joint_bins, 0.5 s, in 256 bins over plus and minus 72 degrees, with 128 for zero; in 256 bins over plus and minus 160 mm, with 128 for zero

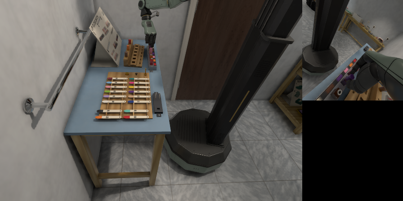R joints 31 37 35 18 -104 -150, 510 -206 862, 0 0 -100, -47 88 0, 10, tips 20 35 148, 21 76 150, 8 52 90, -13 48 80. Torso joints 816. Base. Camera 328 937 1415, 9 -71 -69, -98 -18 6

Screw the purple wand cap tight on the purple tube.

134 119 144 142 131 156 0 128 135 126 129 119 125 128 128 125 128 128 126 128 128 128 128
